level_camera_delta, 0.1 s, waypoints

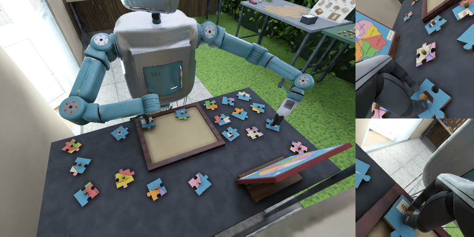R -167 625 548, -1 100 1, -42 -1 91, 1, tips 16 34 125, 16 57 126, 6 44 68. L 498 643 541, 0 100 -1, 63 0 78, 11, tips 15 -28 125, 15 -64 125, 6 -43 74. Base. Camera 677, -1 75 66, 100 1 0

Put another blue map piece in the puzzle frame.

R499508500500499500499t501505499i501494498m500500501 L499506501500501500492t500495500i500506500m500500499 B500500500
